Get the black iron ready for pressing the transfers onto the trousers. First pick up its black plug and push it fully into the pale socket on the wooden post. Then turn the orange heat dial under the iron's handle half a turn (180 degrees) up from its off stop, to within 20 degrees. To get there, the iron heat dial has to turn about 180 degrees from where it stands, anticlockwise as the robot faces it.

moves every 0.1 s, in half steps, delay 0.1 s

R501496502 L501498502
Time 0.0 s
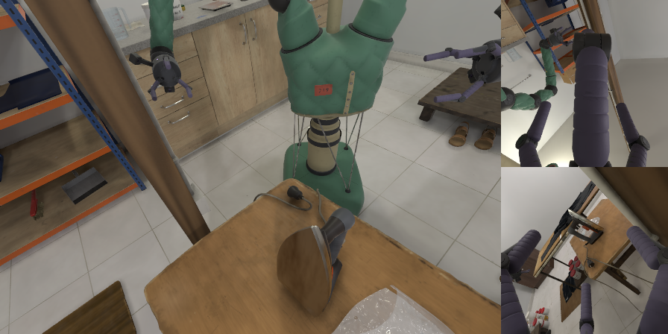C544 R436563406534507406409528469102e453482484 L593561373400507503497511401102e659485421

R501500502 L501500502
R501510502e499516498 L501510502e499516498
R501526502e499530498 L501526502e499532498
R503544500e499548498 L501544502e500548497
R503556500e496560498 L501556502e501560494
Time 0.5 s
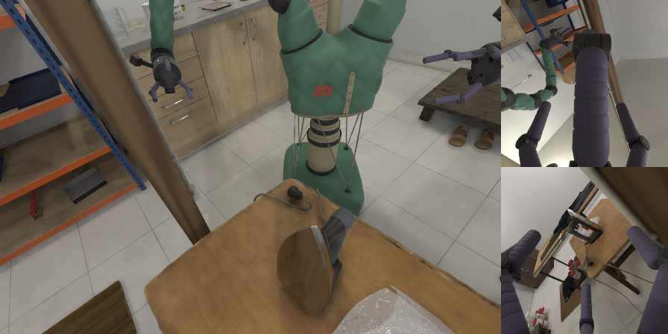C544 R436565406534507406409528469102e452484484 L593563373400507503497511401102e659487421

R503564500e495568496 L501566502e503568493
R502564503e496566498 L502566503e501568494
R502554503e499560498 L502556503e500560497
R502550503e499554498 L504550502e500556500
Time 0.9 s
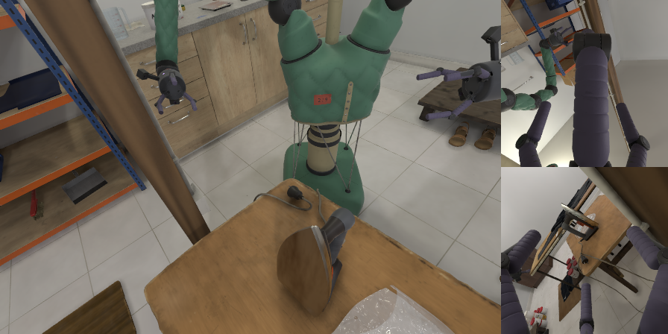C544 R436576406534507406409529469102e452495483 L593574373400507503497511401102e659497420

R501548502e499552498 L501548502e499554498
R501550502e499554498 L501550502e500554497
R501550502e500554500 L501550502e500556497
R501550502e502556499 L501552502e499558498
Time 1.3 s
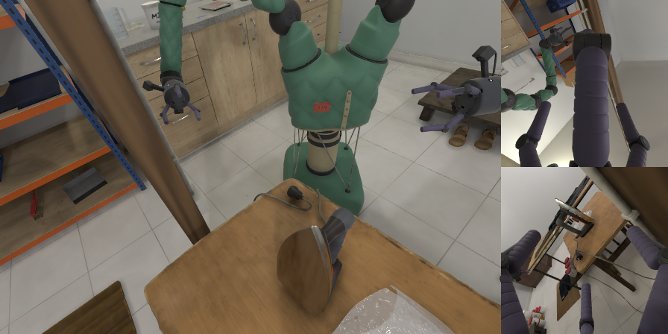C544 R436585406534507406409529469102e452504483 L593583373400507503497511401102e659506420

R501546502e502552499 L501548502e499554498
R501542502e502548499 L501544502e499550498
R501540502e500546500 L501540502e499546498
R503534500e503540500 L501534502e500542503
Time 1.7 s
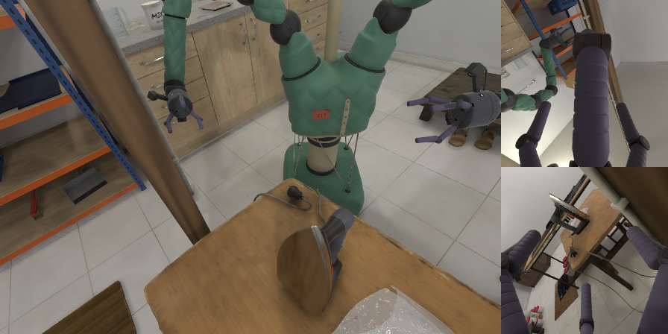C544 R436593406534507406409528469102e452512483 L593591373400507503497511401102e659514420

R501520502e503528500 L501520502e498530504
hold
hold
hold
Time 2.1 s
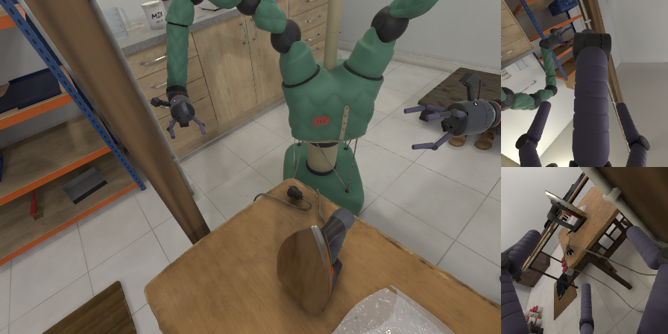C544 R436598406534507406409529469102e453517484 L593596373400507503497511401102e659520421

hold
L493496483494504499460
L482490464486508498460
L465486437477518495460
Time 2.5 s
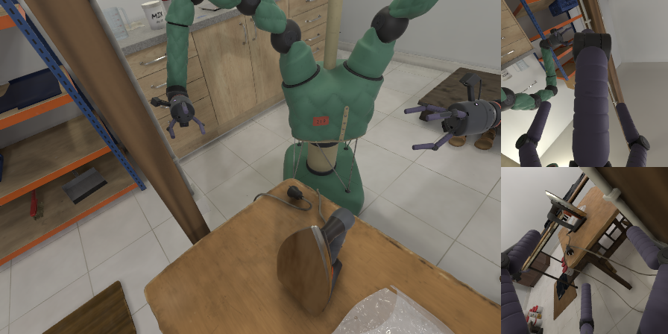C544 R436598406534507406409529469102e453517484 L592596372400507504496509401102e659520421

L451484417467526492500
L435484402460534489460
L422486398455540488474
L409492400455542485500
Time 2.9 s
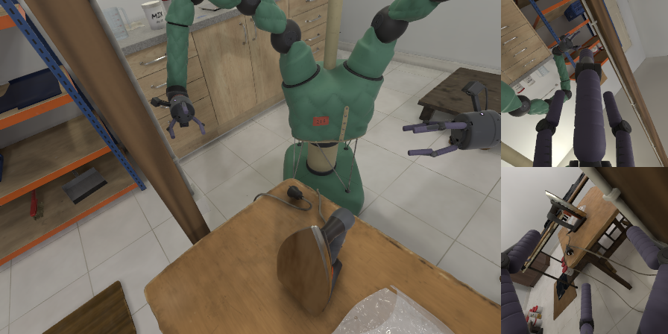C544 R436598406534507406409529469102e453517484 L584594358403514518481492402062e651524412

L399500410455542485500
L389512424457542484500
L381524440461540483500
L373536460466540483500
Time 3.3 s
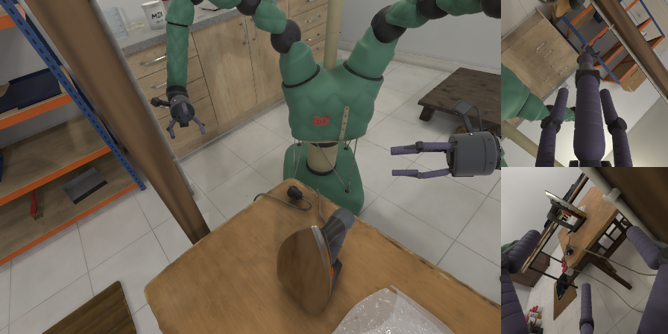C544 R436598406534507406409529469102e453517484 L567594343412530536455471415050e634535400

L371544477468538483500
L369552492468536483500
L372554503468534483500
L379556510471528486500
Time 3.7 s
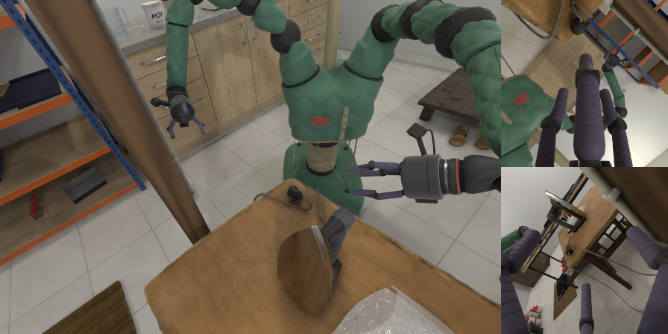C544 R436598406534507406409529469102e453517484 L546602338425546548435462434050e613550392

L393552515477520492500
L418544519485512496500
L443534521492508499500
L470518516497504500500
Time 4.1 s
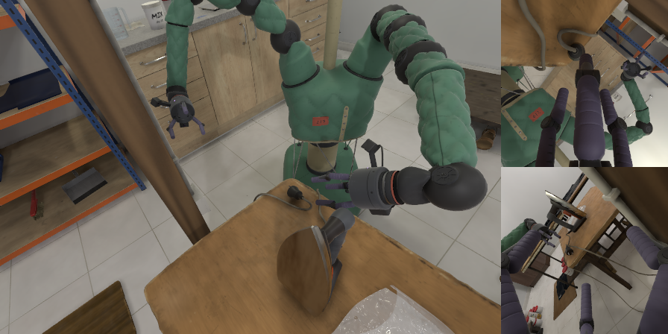C544 R436598406534507406409529469102e453517484 L530610340434555550426459447050e595564393

hold
hold
hold
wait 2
L492506513
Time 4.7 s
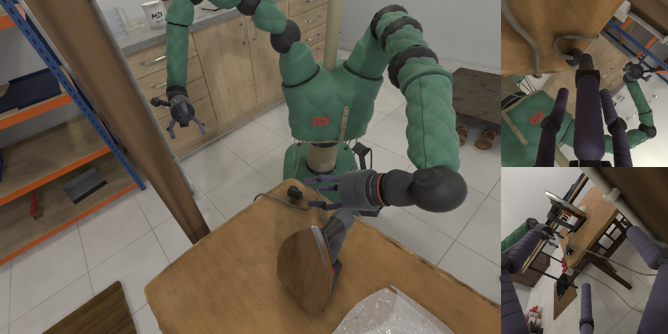C544 R436598406534507406409529469102e453517484 L525613342435556551425459449050e592567393

L482514523
L473526534
L471530535
L474534533
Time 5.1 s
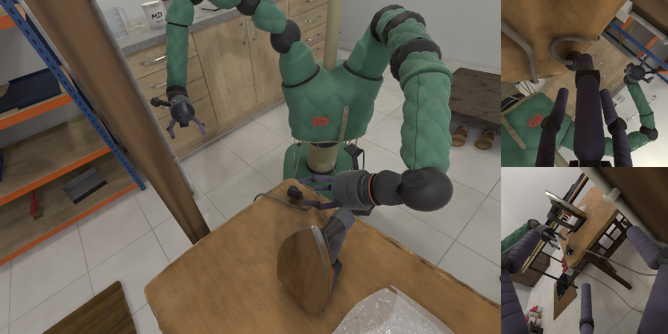C544 R436598406534507406409529469102e453517484 L522616345435556551425459449050e593563394

L481532526
L488530521
L493524517
L493524517
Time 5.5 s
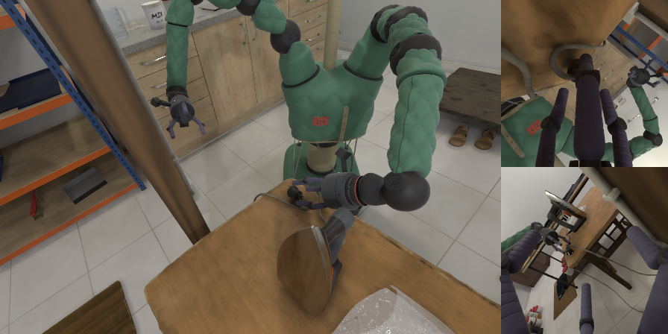C544 R436598406534507406409529469102e453517484 L519622349435556551425459449050e592561394

L494520516
hold
L500504507
hold
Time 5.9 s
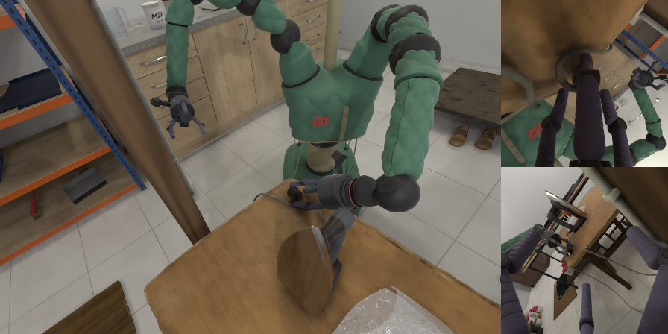C544 R436598406534507406409529469102e453517484 L518625351435556551425459449050e592561395

L501498502498500501460
L501496502498500501460
L502496503501500502460
hold
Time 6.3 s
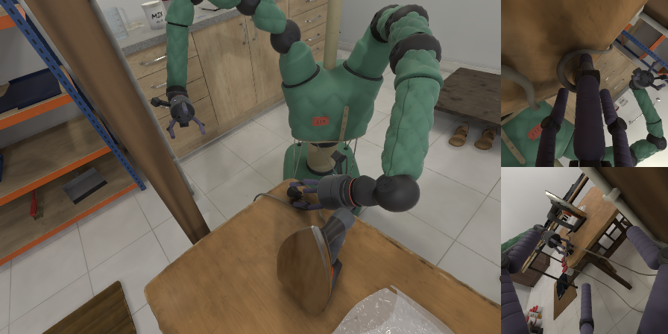C544 R436598406534507406409529469102e453517484 L517625351434556551425458449050e592560395

hold
L501496502500500500460
hold
hold
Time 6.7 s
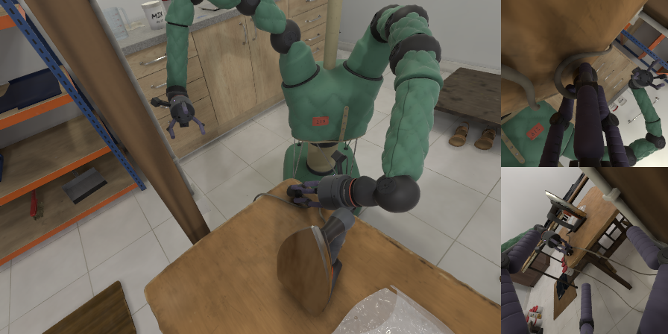C544 R436598406534507406409529469102e453517484 L517625351434555551425458448028e592561395

L502496503
L502484503
L502468503
L497446507
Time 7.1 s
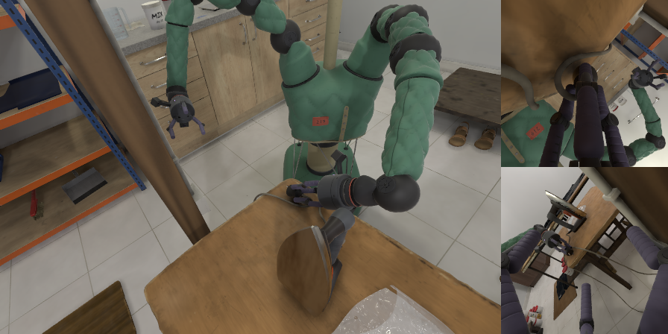C544 R436598406534507406409529469102e453517484 L517624351434555551425459448027e592560395

L491434511
L484434519
L481442521
L487462519
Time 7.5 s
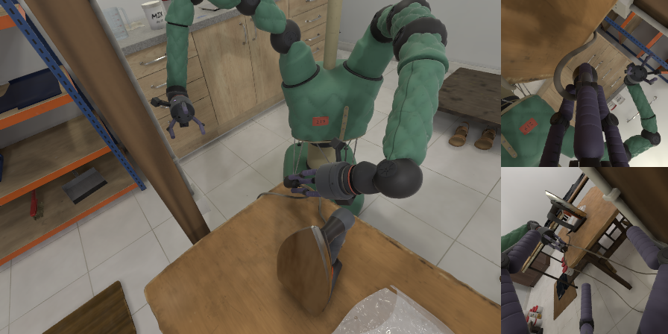C544 R436598406534507406409529469102e453517484 L515615353434556551425458449027e592553396

L494478512
hold
hold
hold
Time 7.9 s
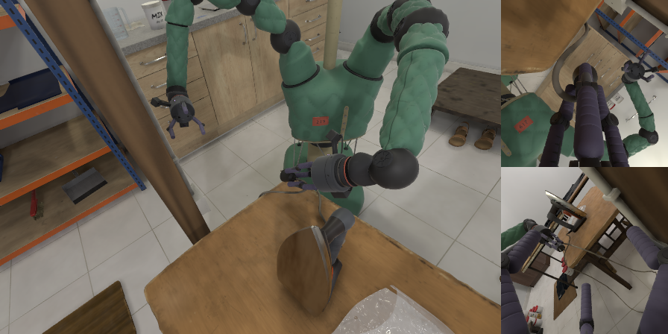C544 R436598406534507406409529469102e453517484 L514612354434556551425459449027e592548397

hold
hold
L502494503
L503492505
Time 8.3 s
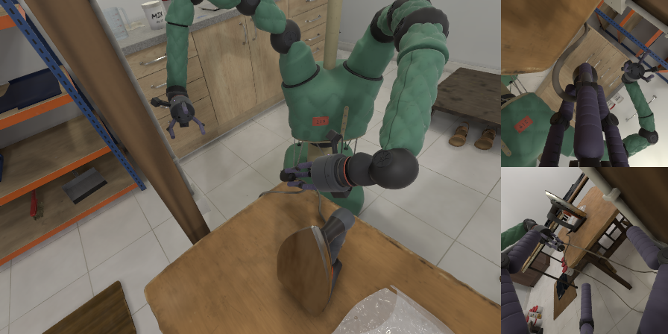C544 R436598406534507406409529469102e453517484 L514612354434556551425459449027e592548397

hold
hold
hold
L503496500
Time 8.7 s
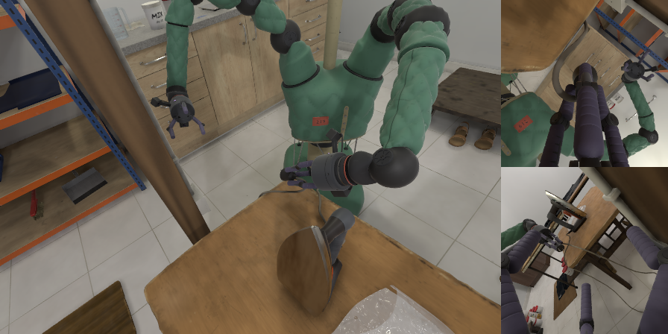C544 R436598406534507406409529469102e453517484 L514611355434556551425459449027e592548397

hold
hold
hold
hold
L505488521502502499500
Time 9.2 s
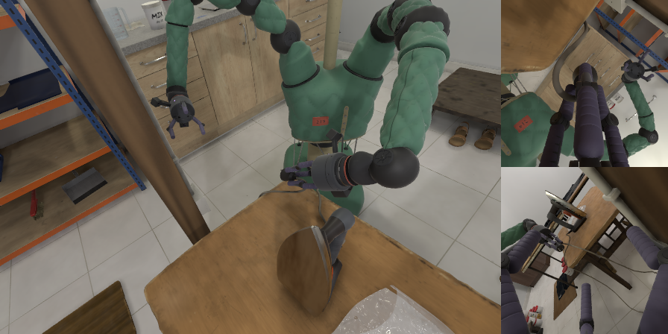C544 R436598406534507406409529469102e453517484 L514611355434556551425459449027e592548397

L509478543502506499500
L512464572497512495500
L517454593488518494500
L522448610469524495500
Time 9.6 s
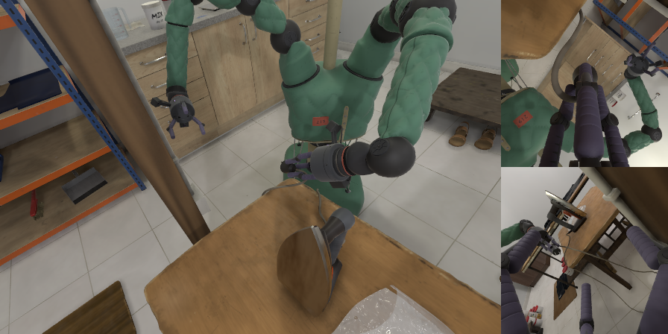C544 R436598406534507406409529469102e453517484 L515608362437557553423459452027e594541399

L524446616453532496500
L524448613437538501500
L522450607431542503500
L522454600426546506500
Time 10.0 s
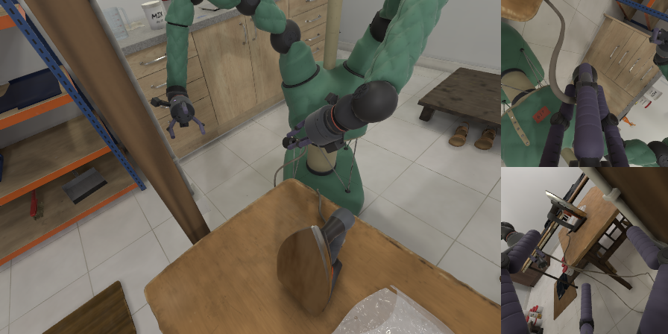C544 R436598406534507406409529469102e453517484 L518600380446571546416451478027e599518411

L520454596424550507500
L517456593425552509500
L513458594425554509500
L509462595427558511500
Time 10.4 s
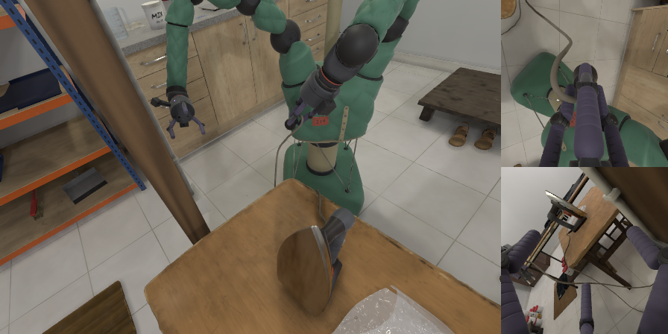C544 R436598406535507406409529469102e453517484 L521593396453584525419447524027e605499430

L504468595427562511500
L492478596427566511500
L481490594429568511500
L460514582431572510500
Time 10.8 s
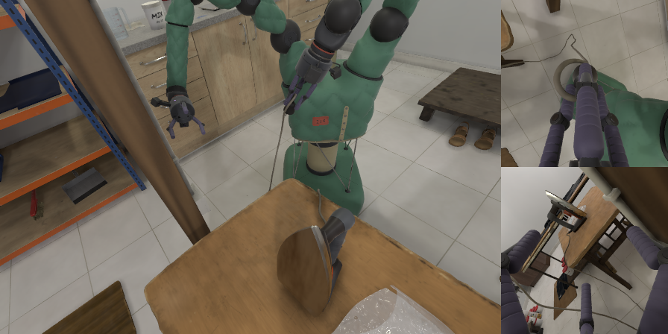C544 R436598406534507406409529469102e453517484 L521589411453588505439464570027e611489448

L443536565430574508500
L425562536430574508500
L418576512431570510500
L424576493439560511500
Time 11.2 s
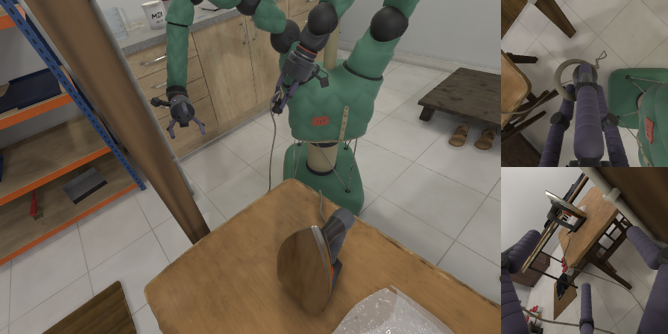C544 R436598406534507406409529469102e453517484 L511596421448585490476497597027e608489455

L437568484448548513500
L446558480455540513500
L448556476457536511500
L444562469452536512500
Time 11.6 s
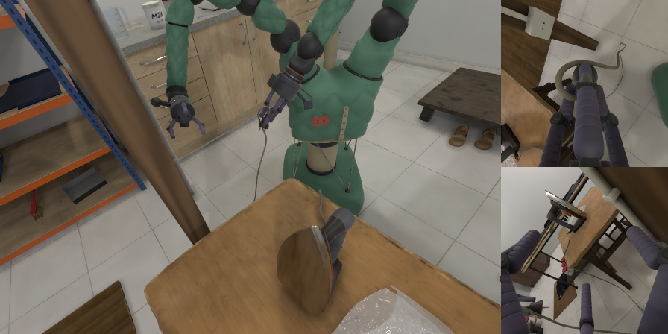C544 R436598406534507406409529469102e453517484 L500607419439577482504526597027e596496450

L439570463449538514500e487634512
L433580457441540517500e480650507
L424586451432542522500
L417600449423544526500
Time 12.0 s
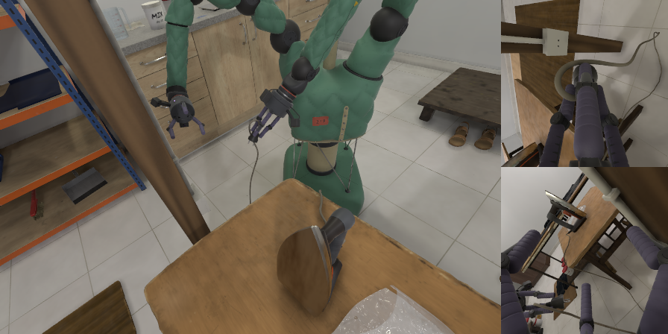C544 R436598406534507406409529469102e453517484 L489618413430567476521551584027e589509448

L418600450422540529500
L426586455429530528500
L435576458435522526500
L441570461443514526500
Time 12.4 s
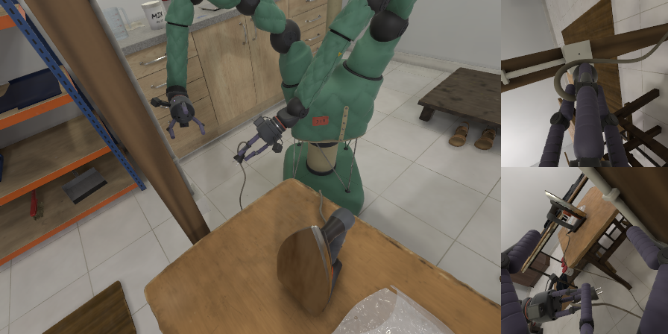C544 R436598406534507406409529469102e453517484 L475634405415544470526584548027e580536444

L442566460450508523500
L442562460459504522500
L440558457465500520500
L435552453472496520500
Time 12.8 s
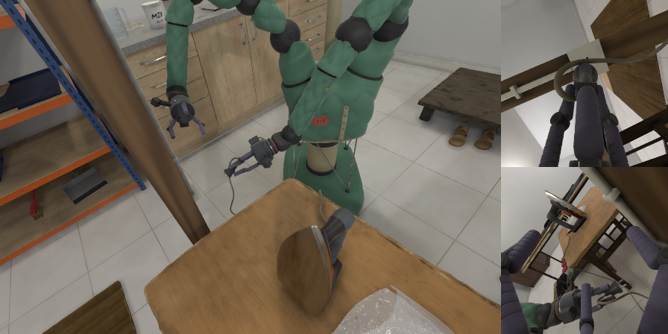C544 R436598406534507406409529469102e453517484 L464645399409523466517596521027e571559439

L435544450478494518500
L445528453484494516500
L459514463489494513500
L477502475
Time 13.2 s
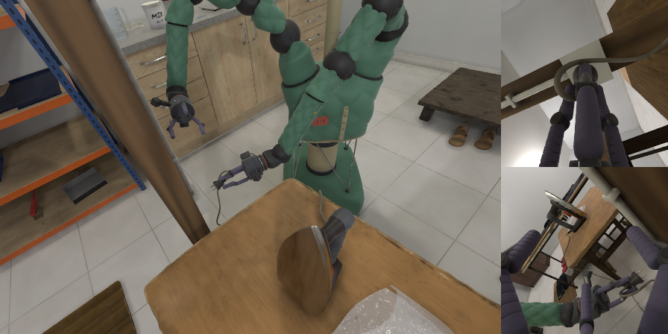C544 R436598406534507406409529469102e453517484 L453652392408510463507599509027e563578438

L492498486498496504500
hold
hold
hold
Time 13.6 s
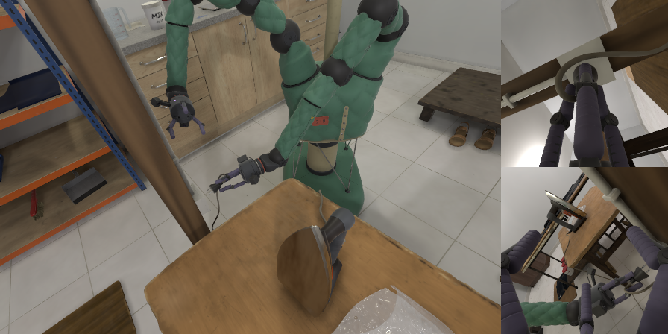C544 R436598406534507406409529469102e453517484 L451653390408507461504600507027e561583438

hold
hold
L502496499
L500496497
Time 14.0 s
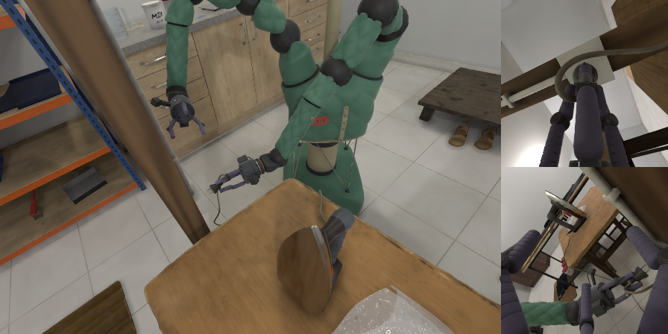C544 R436598406534507406409529469102e453517484 L451653390408507461504600507027e561583438

hold
hold
hold
hold
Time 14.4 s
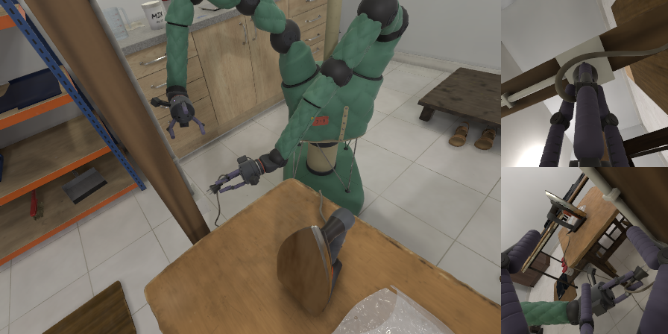C544 R436598406534507406409529469102e453517484 L451653389408507461504600507027e561584438

hold
hold
hold
hold
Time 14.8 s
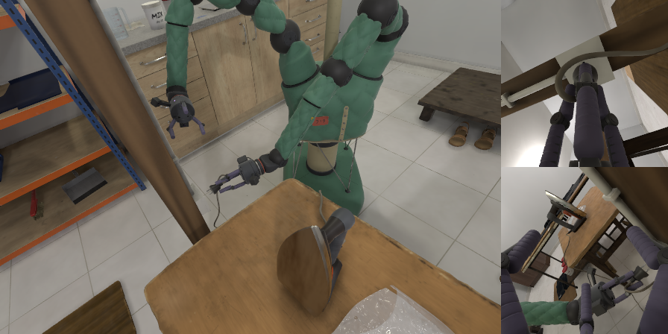C544 R436598406534507406409529469102e453517484 L451653389408507461504600507027e561584438

hold
L496496498494498499500
L489496495489494498500
L484496492486492498500
L484496492486490498500
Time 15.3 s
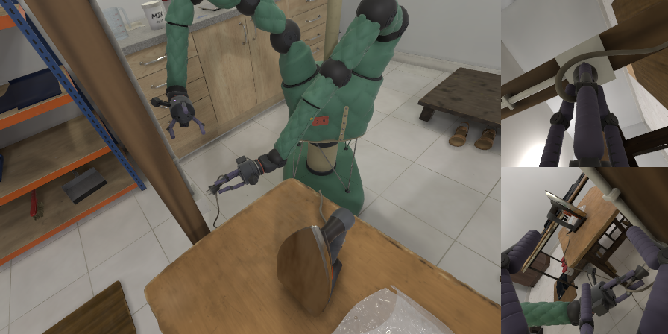C544 R436598406534507406409529469102e453517484 L450653389409506459505600504027e560584439

L484496492e480514502
L486496490e482508496
L487496489e482506488
L487496489e488510494
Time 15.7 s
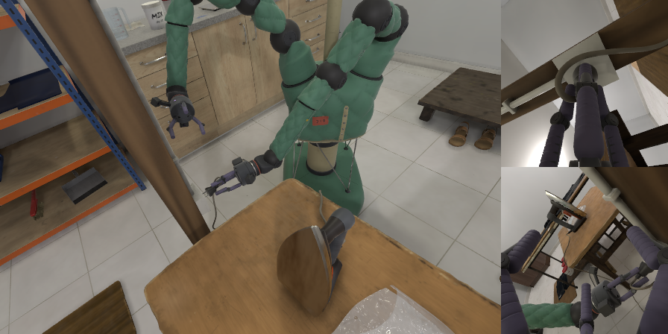C544 R436598406534507406409529469102e453517484 L447653387411505455506600499027e557587440

L487496489
L486496490
L484494487
L481494484
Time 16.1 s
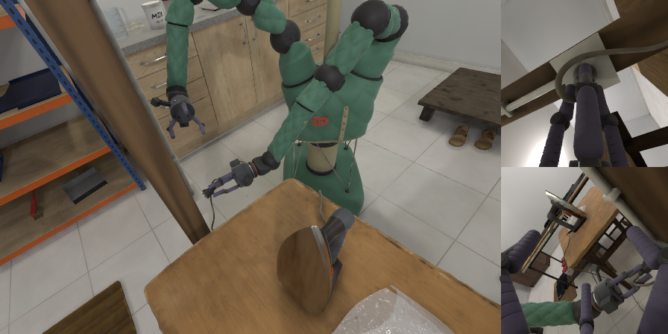C544 R436598406534507406409529469102e453517484 L445653385411504455505600499027e556588439

L477494482
L478494483e481512491
L480494482e483506490
L477494482e480508490
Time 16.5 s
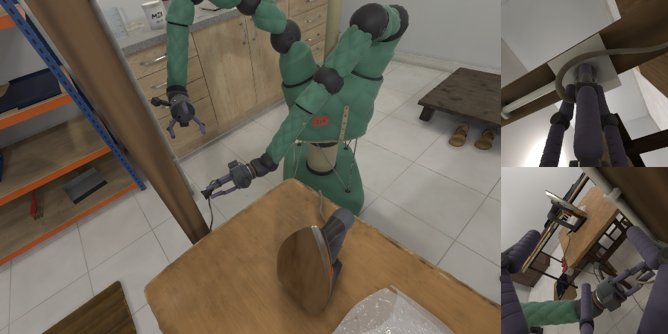C544 R437598406534507406409528469102e453517484 L443653384410504456504600500027e555590438

L481494484e485508493
Le490506497
L493494493
L499494498
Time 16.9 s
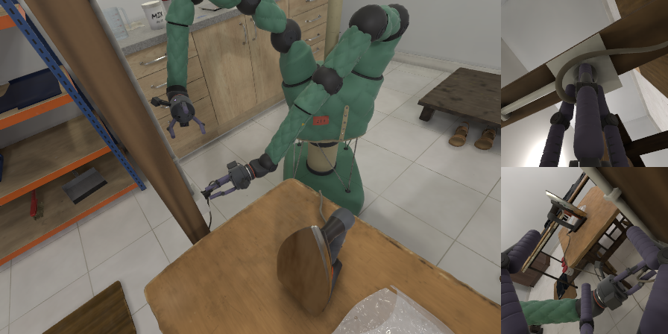C544 R437598406534507406409528469102e453517484 L443653383410504456504600500027e553590437

R503496500 L504494502
L506494505
R504494502
hold
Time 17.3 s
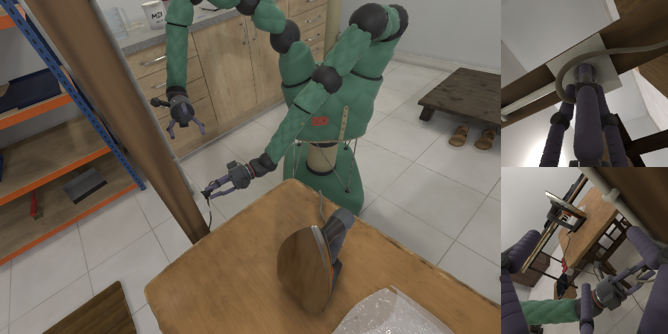C544 R436598406534507406409529469102e453517484 L443653383411505455505600500027e553588437

hold
R504496502
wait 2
L502496503
L500496500497502500525
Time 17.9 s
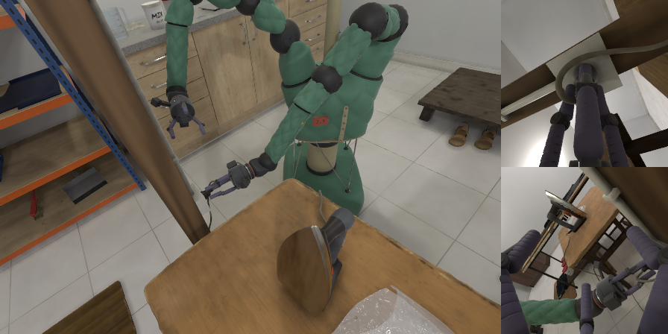C544 R436598406534507406409529469102e453517484 L443653383411505455506600500027e553588437

hold
hold
hold
hold
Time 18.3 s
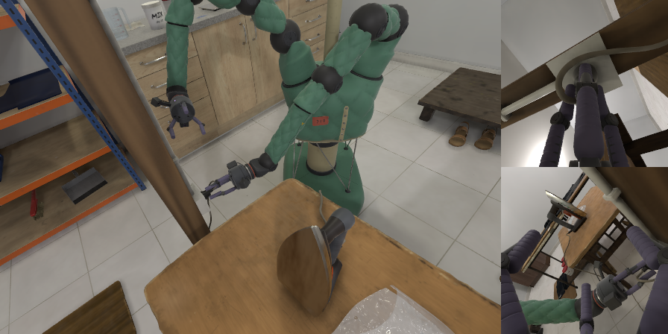C544 R436598406534507406409529469102e453517484 L443653383411505455505600499028e554588437

hold
hold
hold
L504496502
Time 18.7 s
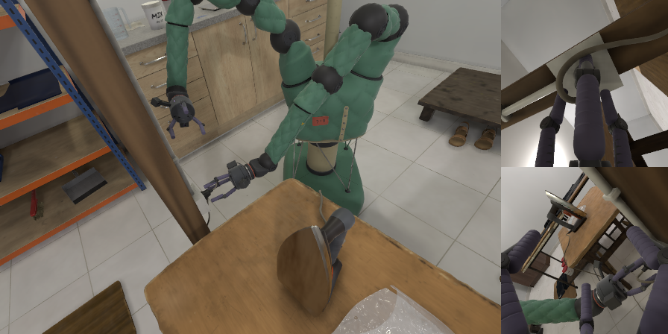C544 R436598406534507406409529469102e453517484 L443653383410505456506600499052e554588437

L520496510503500498500
L540494521507500493500
L569490532512500489500e526414481
L593480537515498487500e533394477
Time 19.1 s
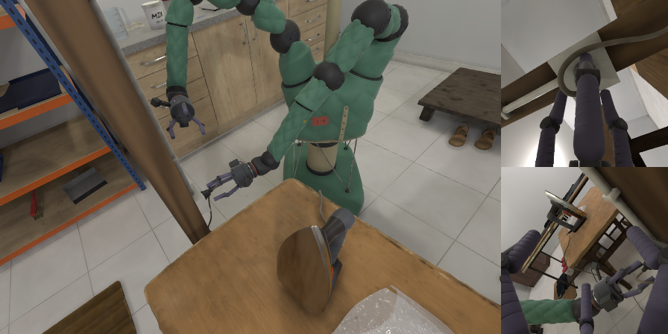C544 R436598406534507406409529469102e453517484 L446653385411508456508600501052e555585437

L606456528519490492500
L607430509519478499463
L600404488519466506500
L592392474517458510500
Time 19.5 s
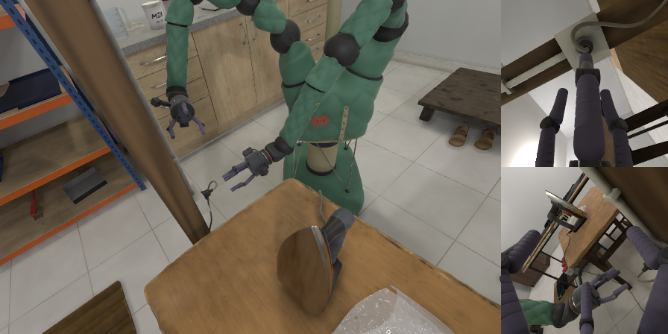C544 R436598406535507406409529469102e453517484 L463646389414516451512599512052e561566434

L587384463515454514500
L586384458512450513500
L586386448510446515500
L586392438508444514500
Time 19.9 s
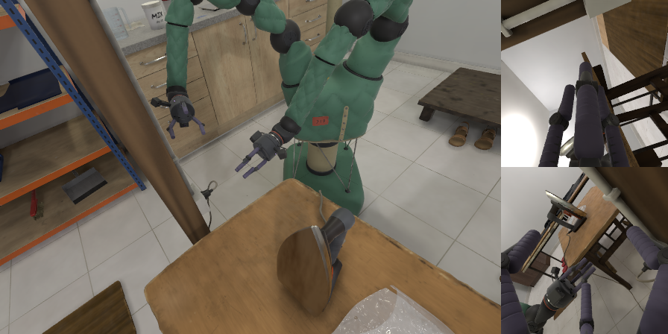C544 R436598406535507406409529469102e453517484 L477628383428516432500597522020e568548438

L584406421508440514500
L581422408506436515500
L572442394507434517500
L565462388506432518500
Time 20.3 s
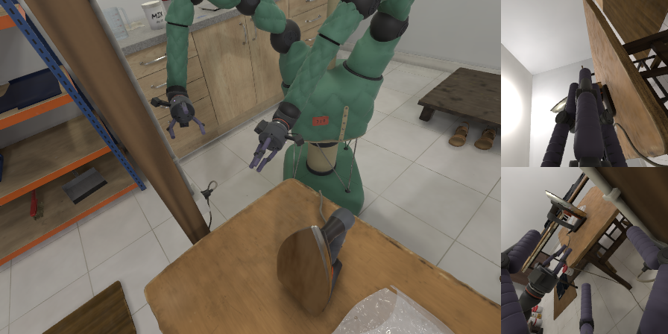C544 R436598406534507406409529469102e453517484 L491613369453514413484596524015e572537440

L555482384504432519500
L548498385504432519500
L542506387503434525500
L537510390503434528500
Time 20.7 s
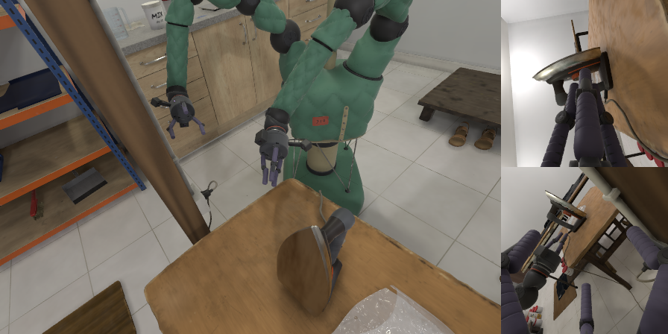C544 R436598406534507406409529469102e453517484 L499611350487514402466592517015e567540437

L537512393500438532500
L538514394499440533500
L539514396494448533500
L538512399489456533500
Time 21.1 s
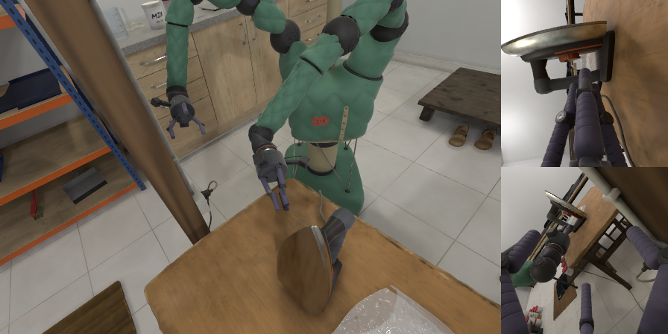C544 R436598406534507406409529469102e453517484 L505613332520515403447585502015e558554430

L536510413487468526500
L532506431486478522500
L523502457490488514500
hold
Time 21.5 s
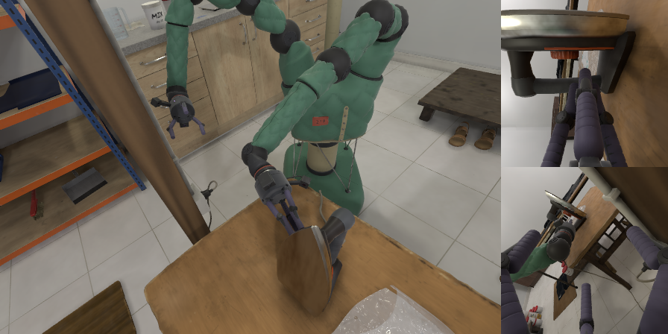C544 R436598406534507406409529469102e453517484 L511615317536513407436576486015e553571424

L507496493497498502500
L502496499
hold
hold
